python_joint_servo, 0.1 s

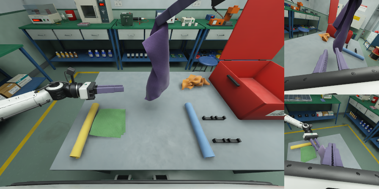R joints 122 48 -91 95 -52 56 -15, 517 -59 1237, 35 74 -57, 91 -43 0, 2. L joints 60 65 -78 103 -18 36 -68, 491 106 967, 27 -94 -19, -83 -33 45, 28. Torso joints 332. Base. Head 0 48. Camera 149 0 1299, 67 0 -74, 0 -100 0
right.servo_j([2.128, 0.836, -1.589, 1.661, -0.916, 0.984, -0.264])
right.gripper.move(0.002)
left.servo_j([1.049, 1.138, -1.365, 1.794, -0.309, 0.621, -1.186])
left.gripper.move(0.028)
torso.move(0.332)
base.move(0.000, 0.000, 0.000)
head.move(-0.002, 0.839)

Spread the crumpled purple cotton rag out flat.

right.servo_j([2.144, 0.819, -1.574, 1.626, -0.903, 1.015, -0.263])
right.gripper.move(0.000)
left.servo_j([1.032, 1.109, -1.370, 1.783, -0.247, 0.625, -1.104])
